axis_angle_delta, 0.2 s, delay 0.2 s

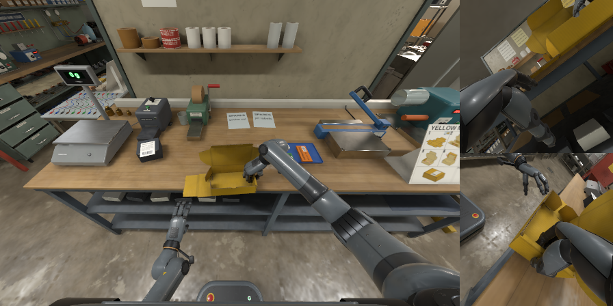R 569 -119 894, 6 -15 -99, -8 99 -15, 4, tips 16 40 121, 25 59 122, 6 61 121, -14 60 121. L 431 208 792, 77 -5 -63, -63 5 -77, 96, tips 17 13 122, 29 -105 124, 6 -107 125, -18 -107 121. Base. Head 0 46. Camera 125 1 1536, 70 0 -71, 0 -100 0

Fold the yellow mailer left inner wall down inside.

right position: 0.0 -0.3 -1.6; rotation: -0.63 0.77 0.10 1.1; gripper: 0.1; thumb: 0.7 3.1 -1.7; index: -0.2 -1.7 -0.7; middle: 0.0 -0.3 0.0; ring: 0.0 -0.2 -0.1
left position: 2.4 0.3 -0.2; rotation: 0.05 0.92 0.38 0.3; thumb: 0.0 0.0 0.0; index: 0.0 -0.2 0.0; middle: 0.0 0.0 0.0; ring: 0.0 0.1 0.0
base: 0.0 0.0 0.0
